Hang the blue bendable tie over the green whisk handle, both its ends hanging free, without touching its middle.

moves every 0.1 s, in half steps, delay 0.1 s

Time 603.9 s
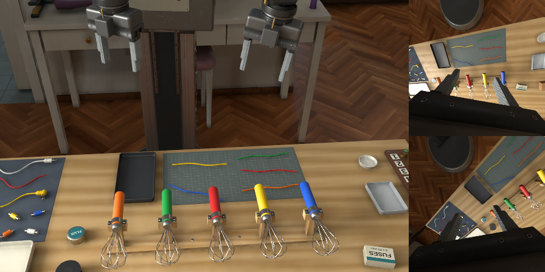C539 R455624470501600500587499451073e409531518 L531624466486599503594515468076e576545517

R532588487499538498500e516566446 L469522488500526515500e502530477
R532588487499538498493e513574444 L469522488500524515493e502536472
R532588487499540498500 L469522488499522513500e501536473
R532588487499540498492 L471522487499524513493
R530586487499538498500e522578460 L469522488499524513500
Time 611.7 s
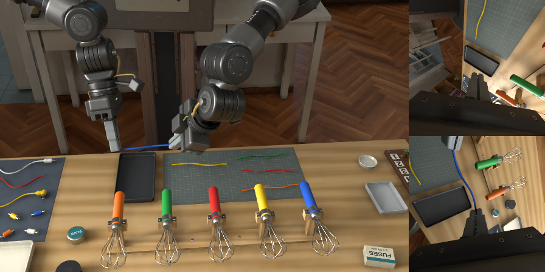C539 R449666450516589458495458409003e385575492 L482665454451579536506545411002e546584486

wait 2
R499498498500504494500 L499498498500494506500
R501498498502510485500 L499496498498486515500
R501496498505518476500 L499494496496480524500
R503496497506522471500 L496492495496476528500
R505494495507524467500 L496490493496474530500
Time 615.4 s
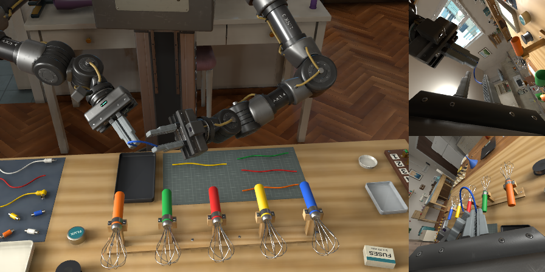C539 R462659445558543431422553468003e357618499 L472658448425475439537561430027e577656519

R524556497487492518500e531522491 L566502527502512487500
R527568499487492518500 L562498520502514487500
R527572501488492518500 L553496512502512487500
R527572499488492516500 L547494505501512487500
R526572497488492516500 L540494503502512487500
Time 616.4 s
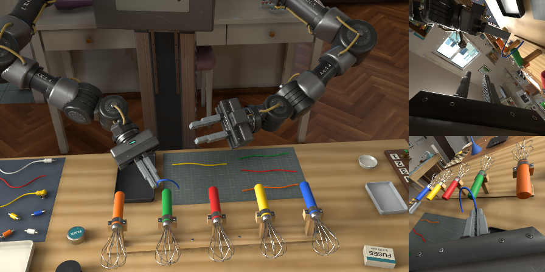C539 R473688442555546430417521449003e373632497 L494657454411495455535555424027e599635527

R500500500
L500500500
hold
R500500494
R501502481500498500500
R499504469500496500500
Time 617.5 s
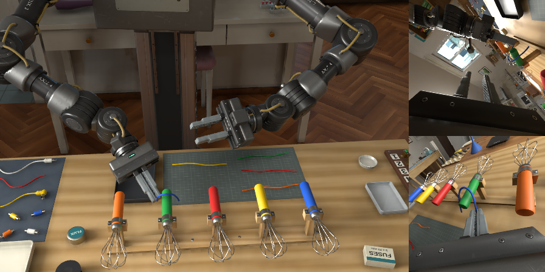C539 R473691433555546431417520447003e377632496 L495657454410496456535555424027e599634526

R502514491
hold
hold
hold
R500500500498500501510
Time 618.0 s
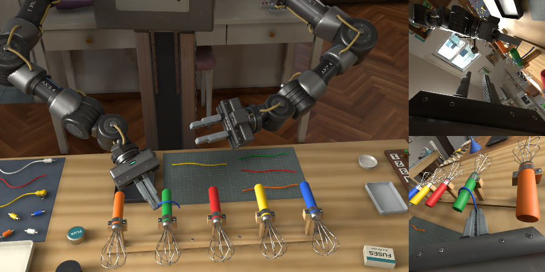C539 R474693431555546431417519447003e379634496 L494657454410496456535555424027e599634526

hold
R500500500500500500500
hold
R495494510e491490498
R486486525
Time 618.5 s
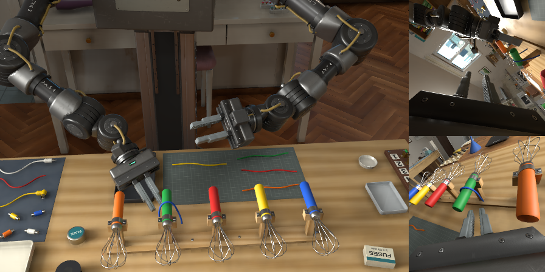C539 R474693431555546431417519447013e379634496 L495657454410496456535555424027e599634526

R476472540500500500514
R471456550
R467442553500500500527
R467438551
R469442544500500500514
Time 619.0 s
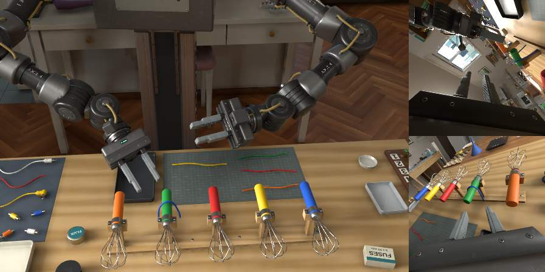C539 R467683442555546430417519447041e369628497 L494657454410496456535555424027e599634526

R476450538
R485466527
R493484512
R497496503e498490499
hold
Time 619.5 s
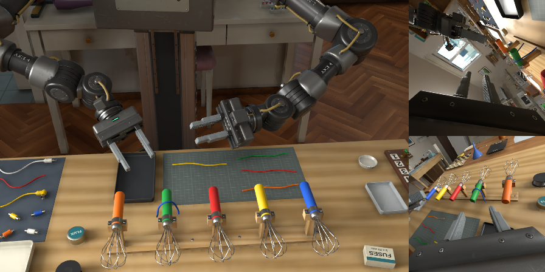C539 R463675449555546430417519447055e361623498 L494657454410496456535555424027e599634526

hold
hold
hold
hold
hold
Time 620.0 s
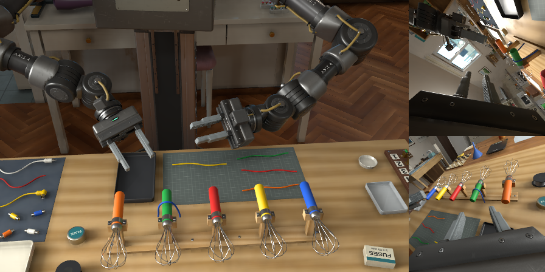C539 R463675449555546430417519447055e361622498 L494657454410496456535555424027e599634526

hold
hold
hold
hold
hold
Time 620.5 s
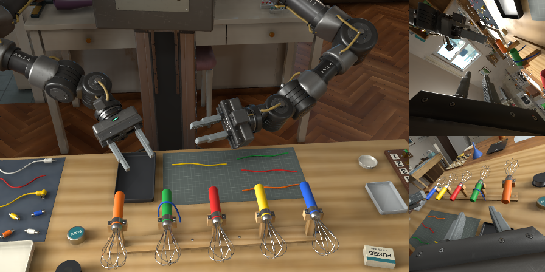C539 R463675449555546430417519447055e361622498 L494657454410496456535555424027e599634526

hold
hold
hold
hold
hold
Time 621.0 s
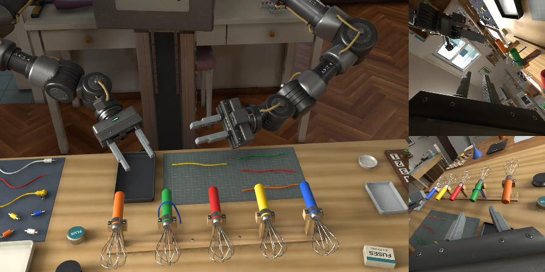C539 R463675449555546430417519447055e361622498 L494657454410496456535555424027e599634526

hold
hold
hold
hold
hold
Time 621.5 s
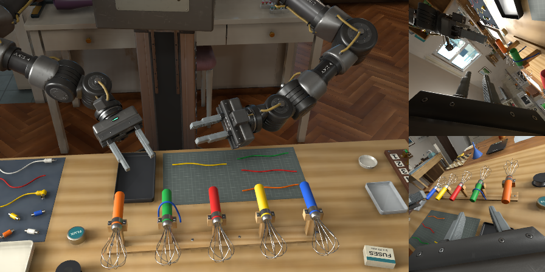C539 R463675449555546430417519447055e361622498 L494657454410496456535555424027e599634526

hold
hold
hold
hold
hold
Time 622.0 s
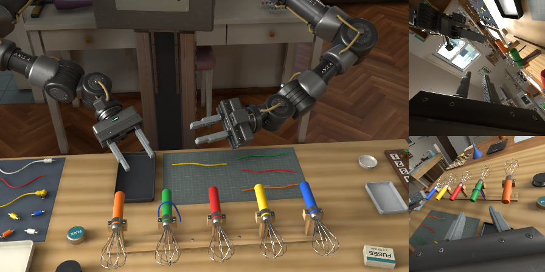C539 R463675449555546430417519447055e361622498 L494657454410496456535555424027e599634526

done
